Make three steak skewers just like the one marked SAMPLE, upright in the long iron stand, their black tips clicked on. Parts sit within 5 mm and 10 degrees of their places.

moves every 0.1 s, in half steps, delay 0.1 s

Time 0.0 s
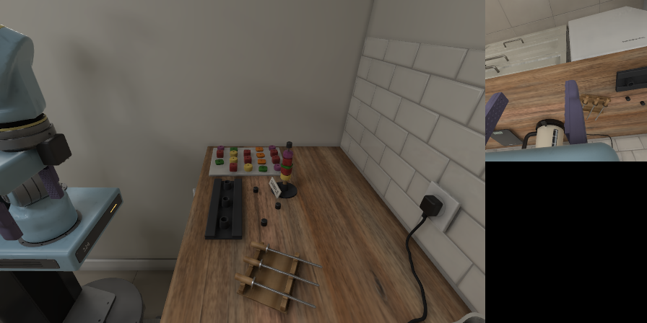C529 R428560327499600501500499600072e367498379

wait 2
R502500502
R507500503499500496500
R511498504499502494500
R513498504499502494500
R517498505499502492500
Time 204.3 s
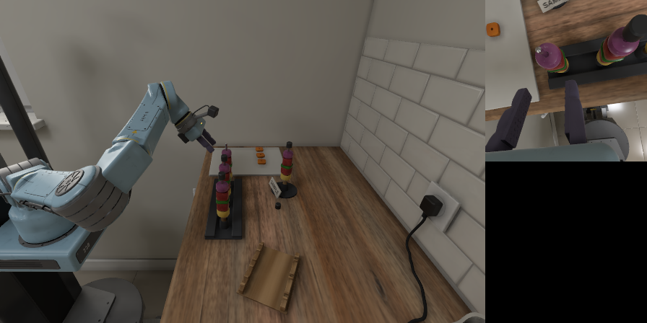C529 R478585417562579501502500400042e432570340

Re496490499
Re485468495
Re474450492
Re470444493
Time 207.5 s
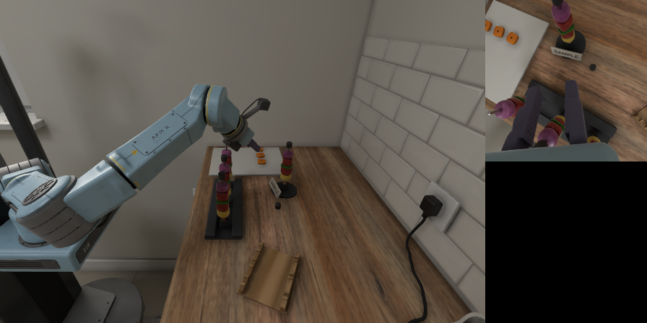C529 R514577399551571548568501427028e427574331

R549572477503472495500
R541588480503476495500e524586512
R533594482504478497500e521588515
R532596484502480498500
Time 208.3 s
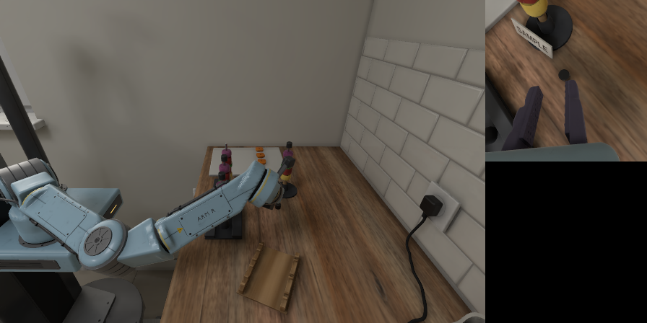C529 R529611392536567565587500451028e435603338

R504514497500498500500
hold
R500500500
hold
hold
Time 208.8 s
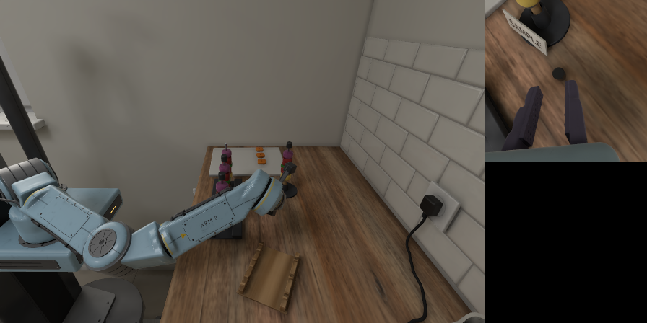C529 R529613391536567565588500452028e435604338

R503504506
R509508515
R515518528e515512526
R518524533
R513530526
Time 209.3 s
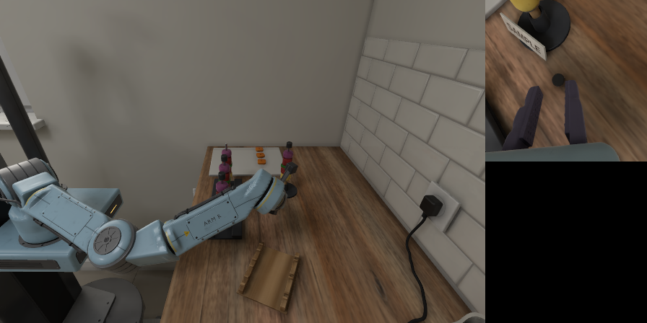C529 R532616396535567565588500452028e438605343

R504532513
R499526504
R496518503
R496510503
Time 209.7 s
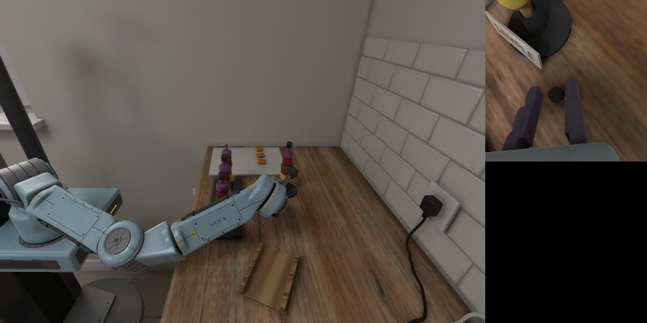C529 R533622398536567565588500452028e438609343

hold
hold
R500500498500500500472
hold
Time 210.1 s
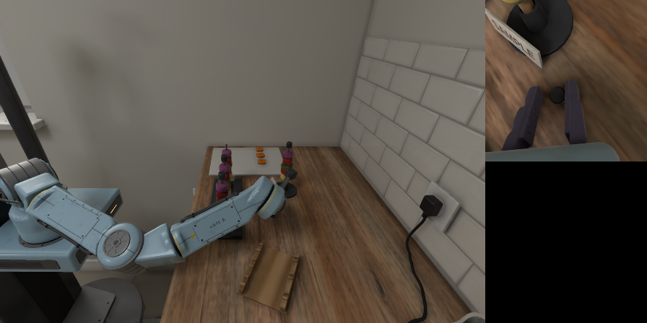C529 R532623399536567565588500452028e438609343

hold
hold
hold
hold
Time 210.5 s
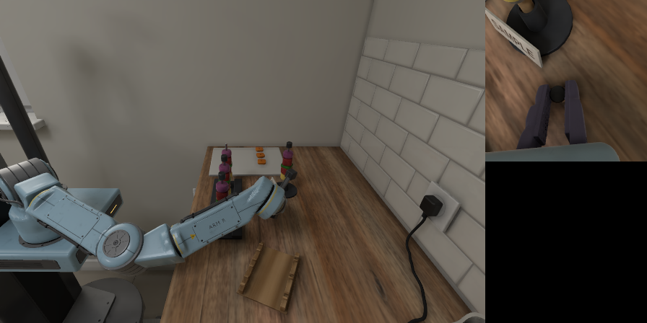C529 R532623399536567565588500452017e438609343

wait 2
R500488500
R500472500
R498452502
R494438503500504500500e502466498
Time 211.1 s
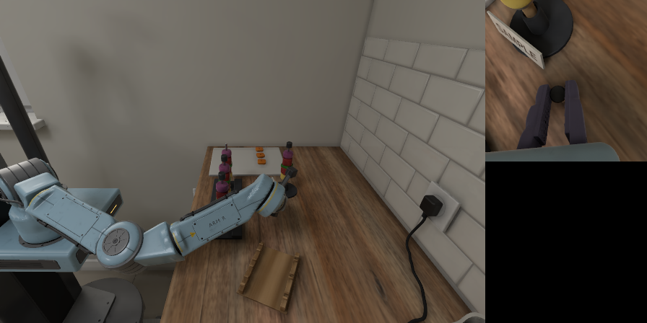C529 R532619399536567565588500452017e438605343

R483432507500512500500
R470432512500520500500
R456424518500526500500
R451418521500528500500e475438462
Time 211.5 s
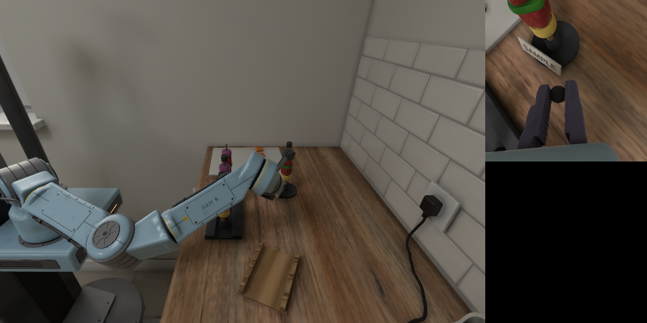C529 R529606400541567562583500444017e436599339

R449412523500530500500e474430470
R449412523500532500500e474418478
R445416522500532500500e468408481
R443424522500534500500e465404488
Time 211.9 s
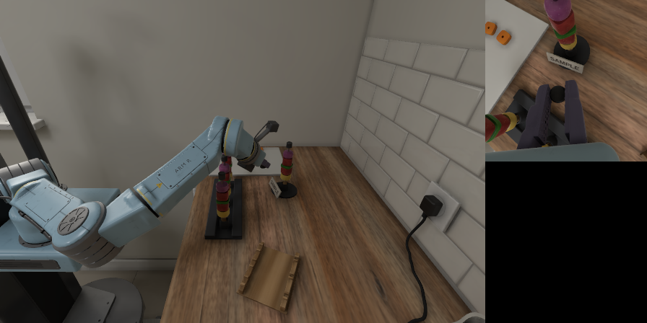C529 R516585406556567549566500425017e428578331

R443440522500534500500
R441458525500536500500
R441478523500536500500e463414507
R437492525500536500500e466420514
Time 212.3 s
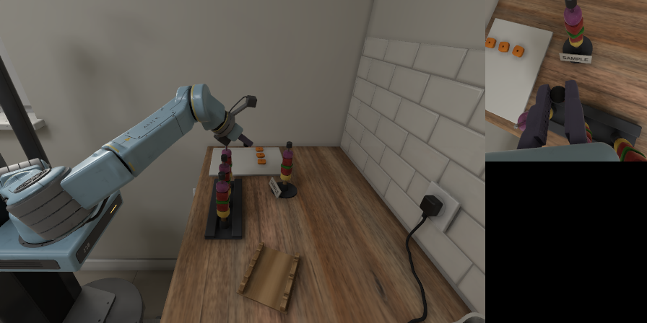C529 R503573411567567532544500410016e420558331

R439504523500536500500e467422522
R439510523500536500500e467418532
R441512523500536500500e471422542
R445512522502532500500
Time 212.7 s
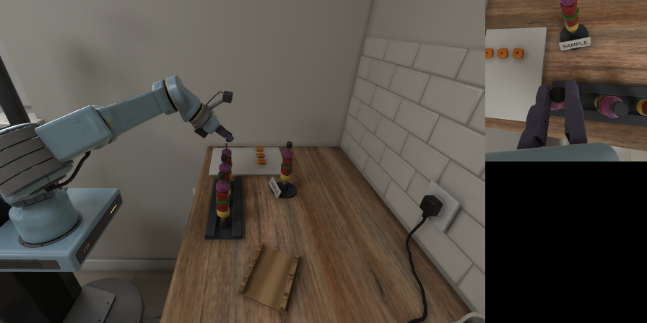C529 R490575416573567513518499402016e413541338

R458508518502524502500
R473504511500516502500
R487504504
R496502503500502500500
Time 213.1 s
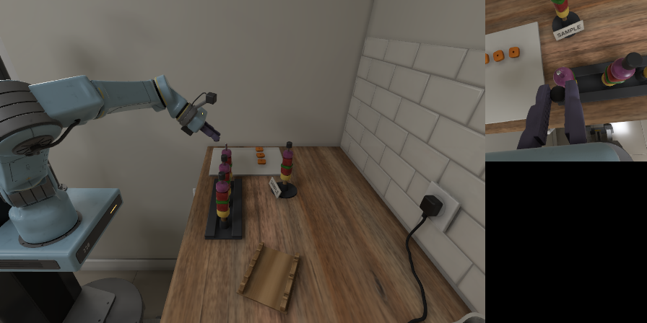C529 R482576419574567501502500400016e410532344

hold
hold
R512500500
R526500499e519516503
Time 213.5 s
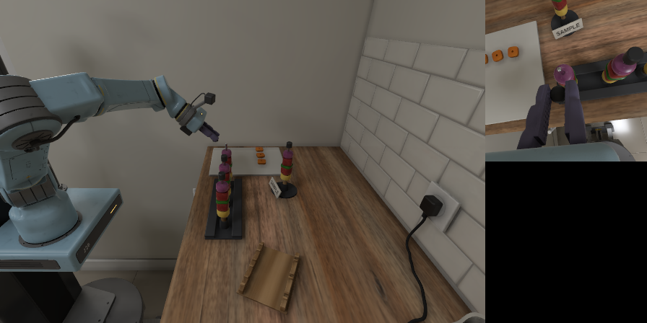C529 R482576419574567501502500400016e410532345

R537504502e525522504
R539506501e525520506
R527510501e519516505
R510514500e510512500
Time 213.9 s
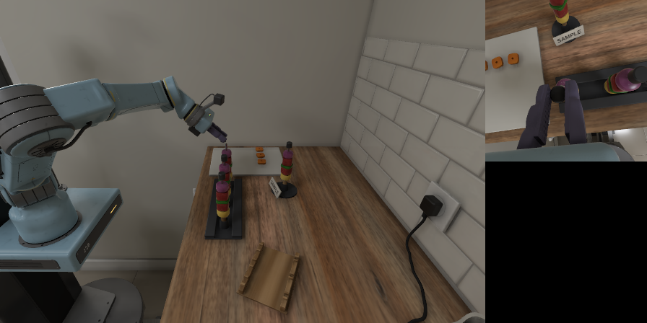C529 R490577420574567501502500400016e415536346

R502516500
R500516500
R500514500
R498510500
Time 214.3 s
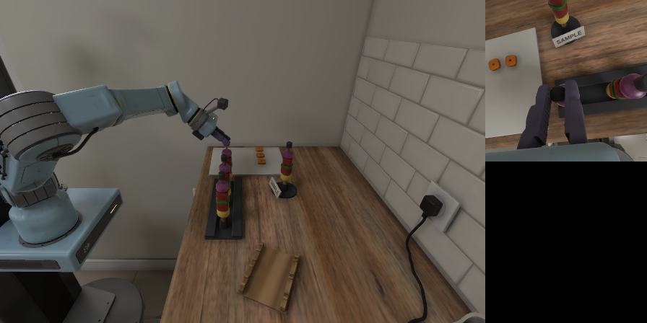C529 R490581419574567501502500400016e416538345

R498508500
hold
hold
R502502500
R502498500
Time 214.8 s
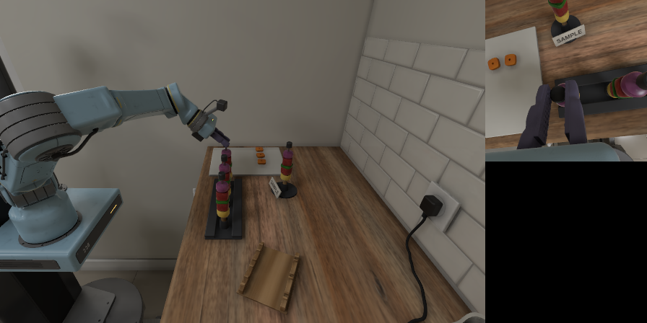C529 R490581420574567502502500400016e416537345

R502492500
R502488500
hold
hold
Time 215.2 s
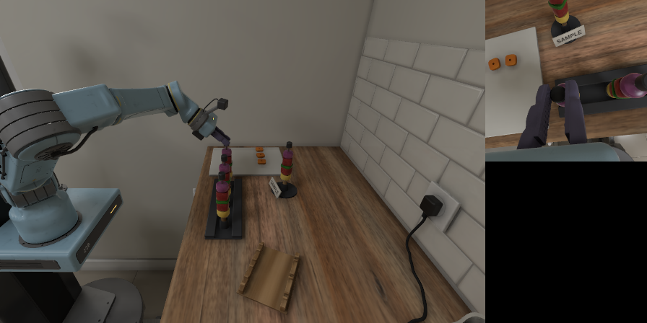C529 R490580419574567501502500400016e416537346

hold
R498502500
R500504500
R500506500
R500506500500500500511e506508497
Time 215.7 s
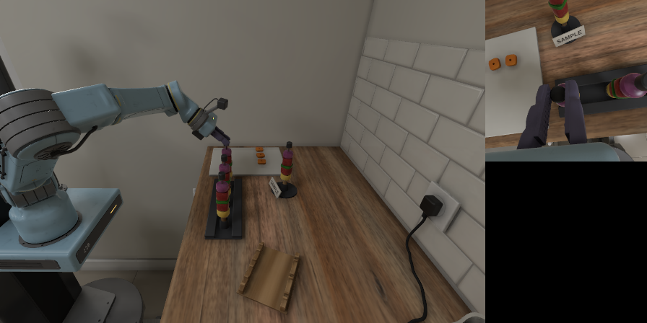C529 R490580419574567501502500400016e416537346

R500504500
hold
hold
R498500498
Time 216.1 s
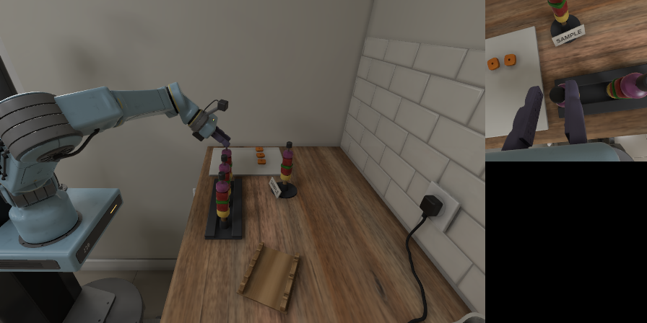C529 R490581419574567501502500400028e416538345

R491496495
R481488493500500498540
R464472494499500496540
R453458496501500494540e458464491
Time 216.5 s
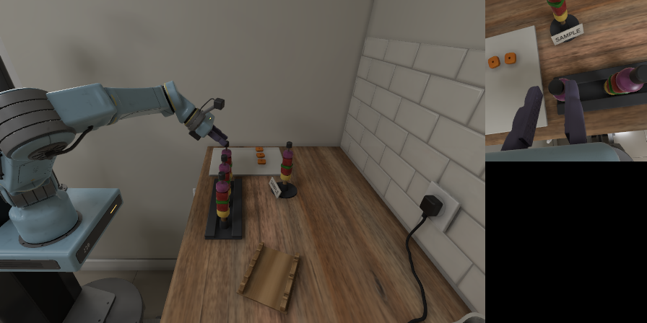C529 R486578418575566501502500400036e412534344

R443450498501500484536e449462489
R439450499499500474500e443460490
R437450499500500467500e440460492
R439452499500502467500e442462494
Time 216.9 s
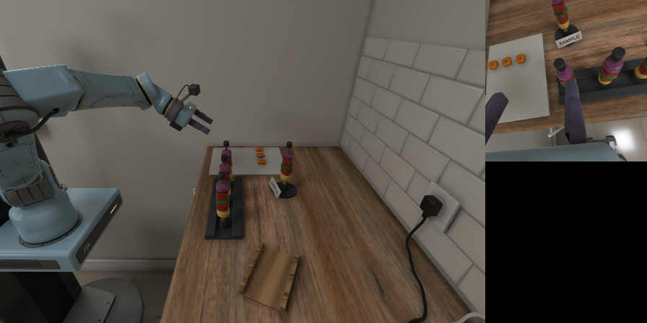C529 R473567418586552502502500400072e400526342

R443456498501502469500e447468497
R447460501501500471500e453472500
R462470501500500480500
R478482500500500488500
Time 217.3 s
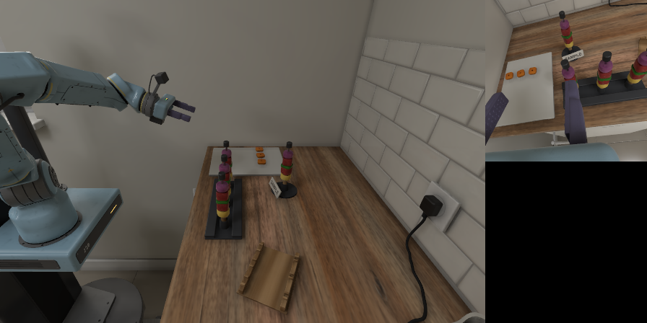C529 R461559418594534502502500400072e390519342

R492494499499500494500
hold
R500500500
hold
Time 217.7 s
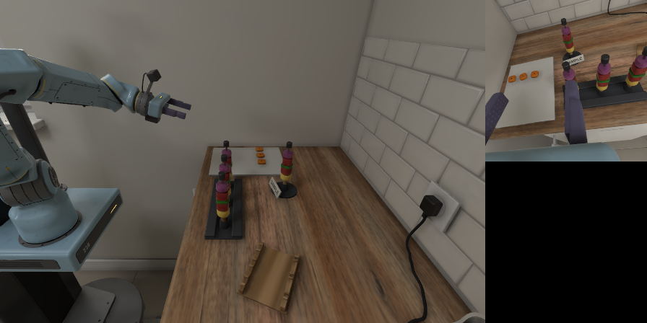C529 R460558418595531501502500400072e388519342

hold
hold
hold
hold
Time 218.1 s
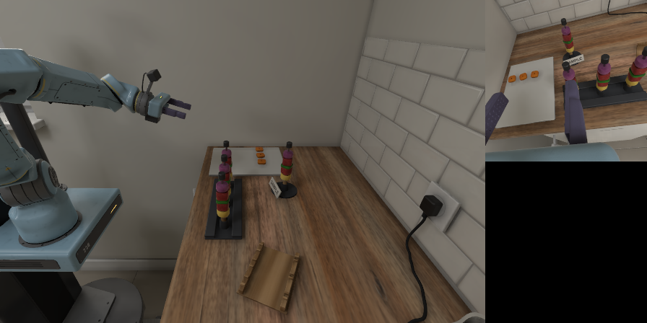C529 R460558418595531501502500400072e388519342

hold
hold
hold
hold
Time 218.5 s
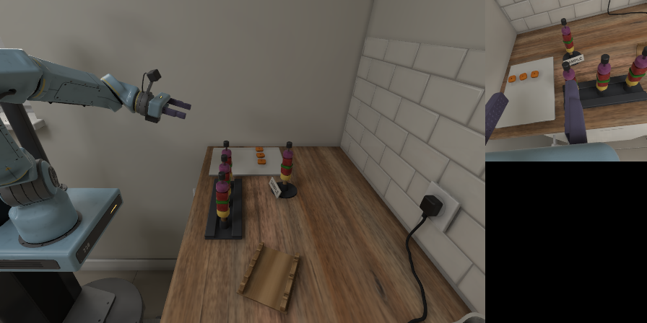C529 R460558418595531501502500400072e388519342

done
